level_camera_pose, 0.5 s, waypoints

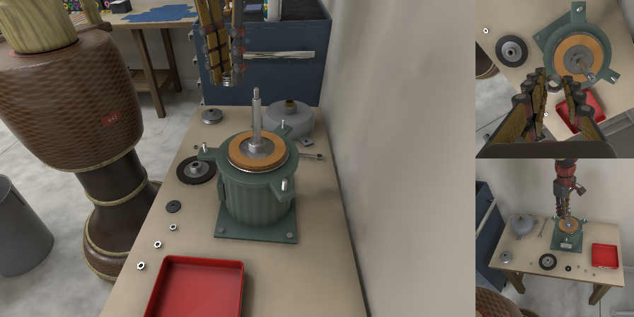R -26 167 410, 1 100 -1, 80 -1 -60, 23. Camera 1191, -4 66 75, 100 6 0
R494542352501600499580499440023

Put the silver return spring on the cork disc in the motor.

R504539344501600499580499440017
